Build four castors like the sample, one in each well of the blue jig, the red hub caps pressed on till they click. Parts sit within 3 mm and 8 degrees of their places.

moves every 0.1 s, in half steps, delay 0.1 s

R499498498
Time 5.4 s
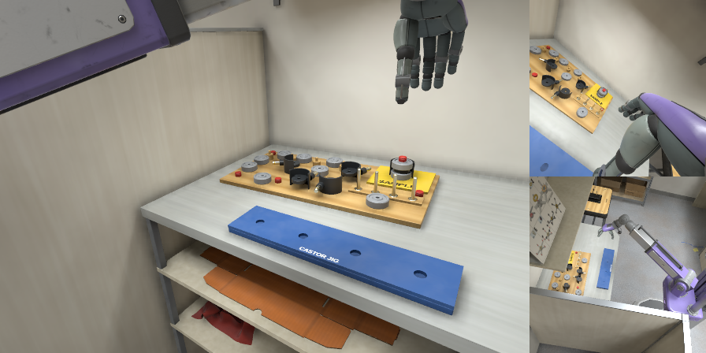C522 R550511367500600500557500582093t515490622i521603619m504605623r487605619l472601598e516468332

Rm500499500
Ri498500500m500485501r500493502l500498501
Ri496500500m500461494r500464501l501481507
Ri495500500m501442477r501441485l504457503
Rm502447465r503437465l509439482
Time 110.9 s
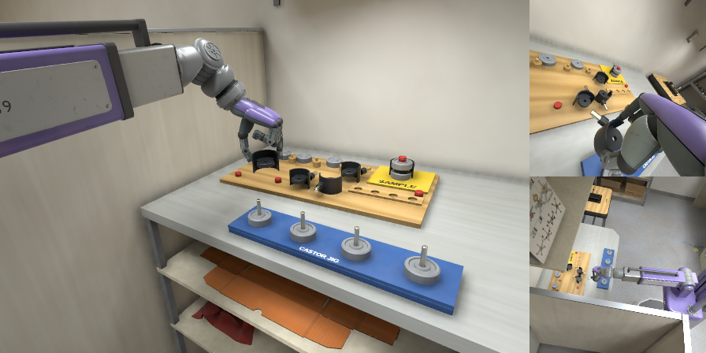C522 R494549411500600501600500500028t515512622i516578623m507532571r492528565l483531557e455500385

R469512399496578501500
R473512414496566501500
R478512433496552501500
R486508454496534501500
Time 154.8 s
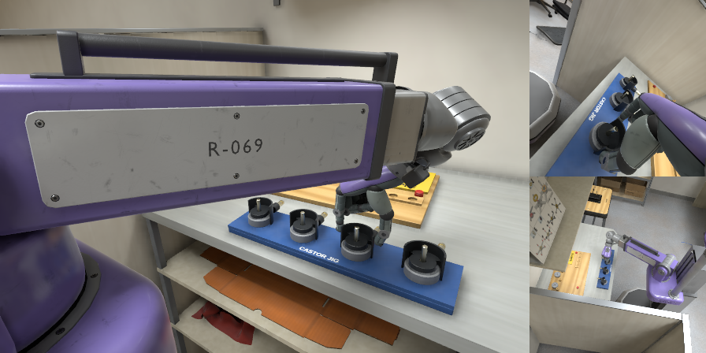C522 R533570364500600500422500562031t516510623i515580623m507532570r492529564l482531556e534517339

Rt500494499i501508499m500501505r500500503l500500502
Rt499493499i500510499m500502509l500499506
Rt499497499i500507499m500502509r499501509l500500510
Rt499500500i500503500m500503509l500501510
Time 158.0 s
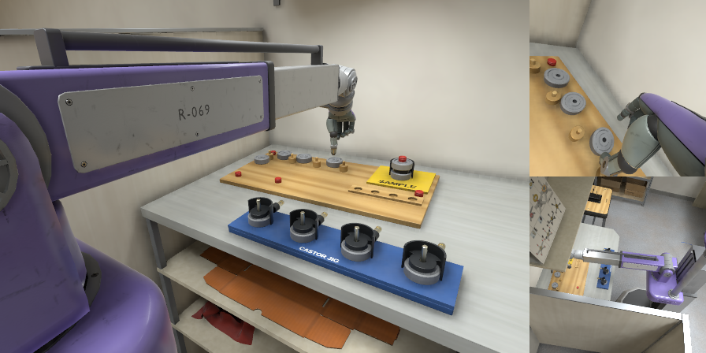C522 R545566474500600500528500596037t515509622i515586622m506537586r491531578l482532570e527515425

hold
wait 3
R501496496
hold
R501496496
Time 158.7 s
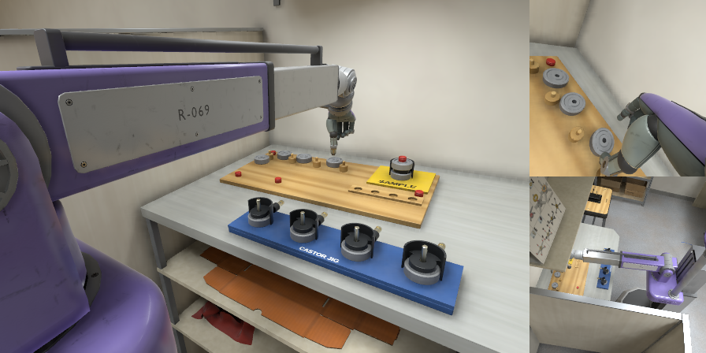C522 R545566473500600500528500596037t515509622i515586622m506537586r491531578l482532570e527515425

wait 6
R499500498
R499508498
R501520498
R501532496
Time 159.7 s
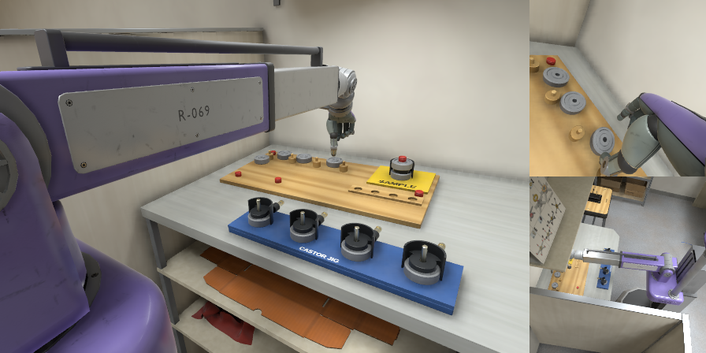C522 R545568473500600500528500596037t515509622i515586622m506537586r491531578l482532570e528516425

R501536496
R501534498t500499500i500491501
R499526498t500502500i500488501
R499516498
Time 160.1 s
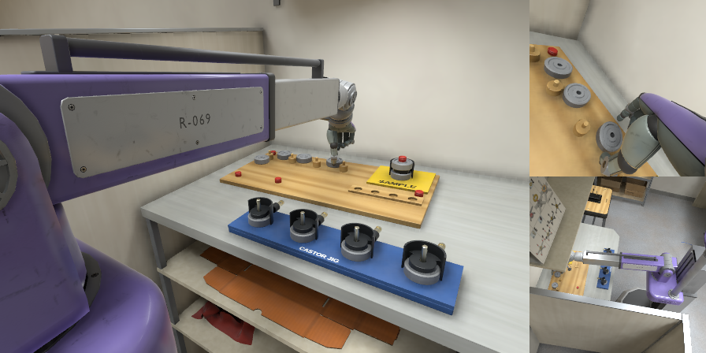C522 R546576473500600500528500596034t515509622i515579623m506537586r491531578l482532570e528523424

Rt500503500i500496500
Rt500503500
Rt500503500i500497500
Rt500504500i500494500
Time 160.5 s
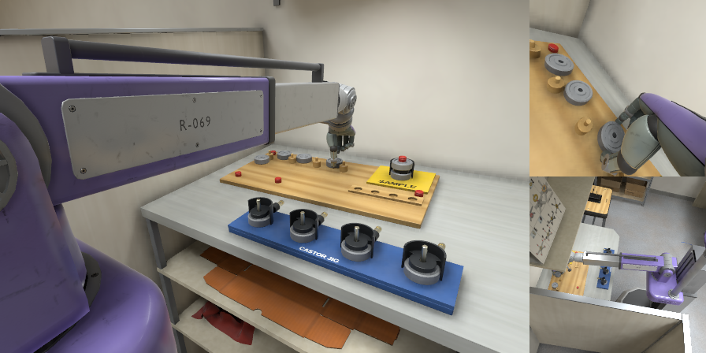C522 R545577473500600500528500596028t515512622i515575623m506537587r491531578l482532570e528523424

Rt500504500i500493500
Rt500504499i500493499
Rt501513498i501485498m501498497r500499496l501499498
Rt502521496i503478496m501498496l501499496
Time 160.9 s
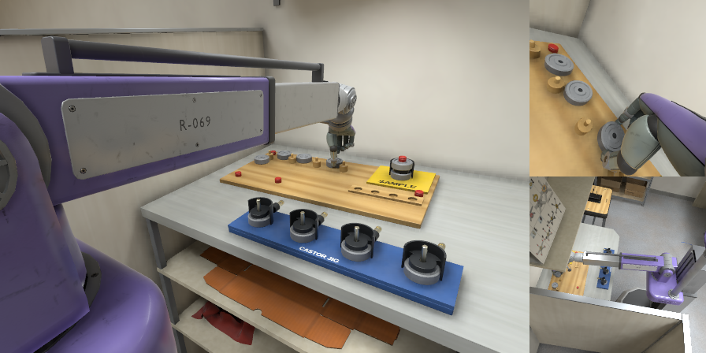C522 R545577473500600500528500596026t515514622i515572623m506536586r492531578l482532570e528523424

Rt501522495i503476495r500499496l502499496
Rt501524494i503474494m500498496r500499496l502499496
Rm500498496r500499496l502500496
R499488498m500498496r500499496l501499496
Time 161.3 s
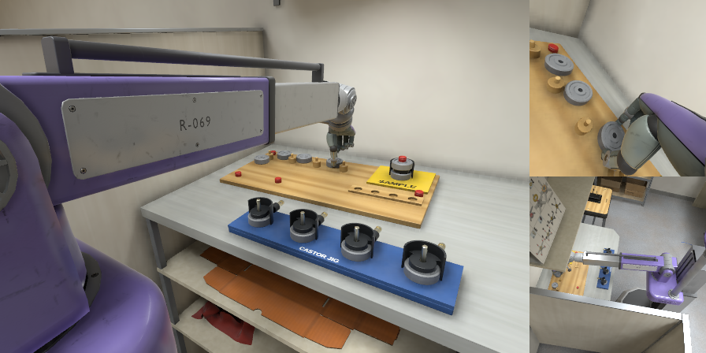C522 R545577473500600500528500596023t515515622i514572623m507534581r492530573l484531564e528523424

R499472498m500499496r500499496l501499496
R500446492500498500500m500499496r500499496l500499496
R502416483500496500500i504474494m500499496r500499496
R505410455500490500500m500499496r500499496
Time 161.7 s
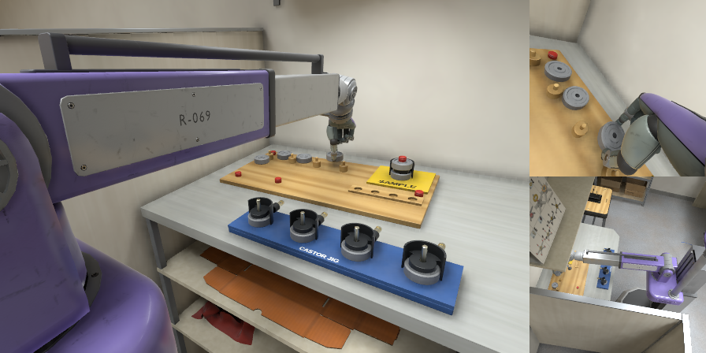C522 R545570472500600500527500596022t515515622i514572623m507533577r492529569l484530560e528519424

R505422420500480500500m500499496r500500496l500501499
R507450386500472500500
R510474367500468500500m500500497r500500497l500501499
R512492358500466500500
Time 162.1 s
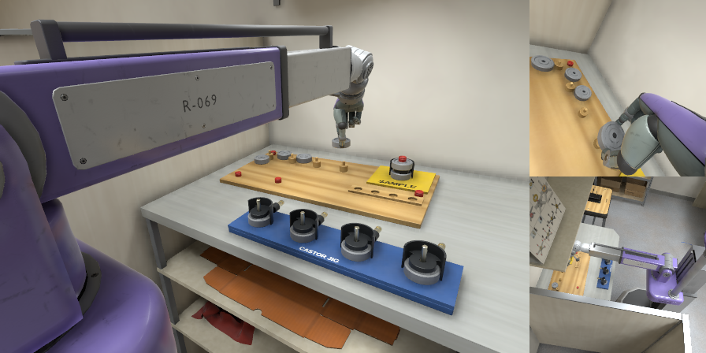C522 R547556452501600500510500600022t515515622i514572623m507532573r492529566l483531557e532505404

R511498356500464500500m500501497r500500497
R511500356499464502500
R511500354498464501500
R511500354498464501500
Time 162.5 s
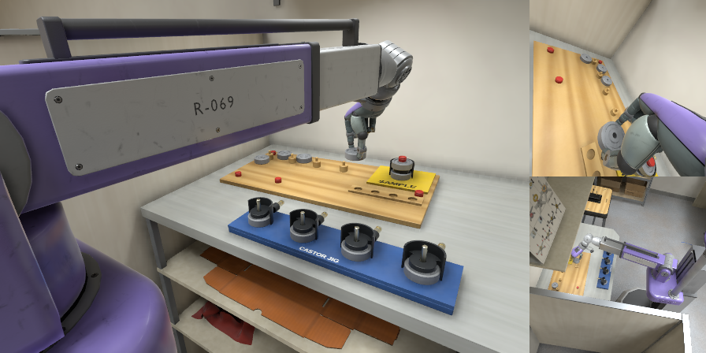C522 R549555423501600501485499599023t515515622i514572623m507533570r492529564l483531557e538505379

R510500352498462501500
R511500356499464502500t500523494
R509502357498464501500
R509502357496464501500
